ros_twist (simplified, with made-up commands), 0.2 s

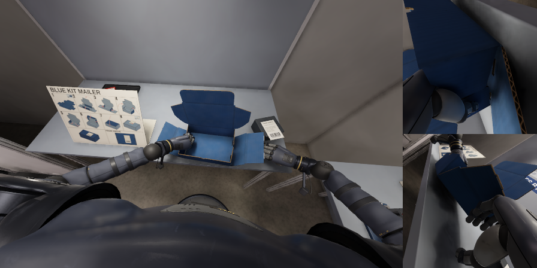R 411 -241 55, 43 46 -77, 4 85 53, 48, tips 15 16 124, 21 78 125, 4 80 126, -13 79 122, -27 80 109. L 464 139 41, 87 -4 -49, 4 100 0, 0, tips 14 -39 124, 22 -52 125, 6 -50 123, -10 -43 56, -22 -42 51. Base. Camera 115 10 670, 51 8 -86, 16 -99 0

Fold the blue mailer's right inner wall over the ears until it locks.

right_twist: {linear: {x: -0.002, y: -0.006, z: 0.001}, angular: {x: 0.00, y: 0.00, z: 0.00}}
right_gripper: {position: 0.047}
right_thumb: {thumb_x: 0.000, thumb_y: 0.000, thumb_z: 0.000}
right_index: {index_x: 0.000, index_y: 0.000, index_z: 0.000}
right_middle: {middle_x: -0.001, middle_y: -0.006, middle_z: -0.002}
right_ring: {ring_x: 0.000, ring_y: 0.000, ring_z: 0.000}
right_little: {little_x: 0.000, little_y: 0.000, little_z: 0.000}
left_twist: {linear: {x: 0.000, y: 0.000, z: 0.000}, angular: {x: 0.00, y: 0.00, z: 0.00}}
left_gripper: {position: 0.000}
left_thumb: {thumb_x: 0.000, thumb_y: 0.000, thumb_z: 0.000}
left_index: {index_x: 0.000, index_y: 0.000, index_z: 0.000}
left_middle: {middle_x: 0.001, middle_y: -0.008, middle_z: 0.003}
left_ring: {ring_x: 0.000, ring_y: 0.000, ring_z: 0.000}
left_little: {little_x: 0.000, little_y: 0.000, little_z: 0.000}
cmd_vel: {linear: {x: 0.000, y: 0.000}, angular: {z: 0.00}}
